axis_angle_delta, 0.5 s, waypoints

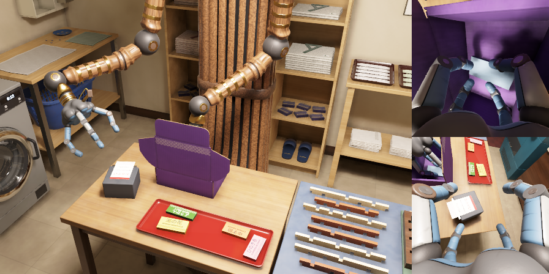R 591 -310 224, 24 74 -63, 76 -54 -35, 139, tips 0 -79 179, 78 0 179, 0 79 179, -79 0 179. L 438 -9 40, 42 0 -91, -62 -73 -29, 55, tips 0 40 177, 35 0 176, 0 -35 176, -41 -9 177. Base. Camera 1562 538 1026, -78 -32 -54, -38 92 0

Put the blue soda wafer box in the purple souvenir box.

right position: -0.1 0.0 0.1; rotation: -0.99 0.05 0.09 0.1; gripper: 13.9; thumb: 0.0 0.0 0.0; index: 0.0 0.0 0.0; middle: 0.0 0.1 0.0; ring: -0.1 0.0 0.0
left position: -0.1 0.2 0.0; rotation: 0.83 -0.39 -0.40 0.3; gripper: 9.9; thumb: 0.0 2.1 0.2; index: 2.2 0.0 0.3; middle: 0.0 -2.2 0.3; ring: -2.1 1.0 0.2
base: 0.0 0.0 0.0
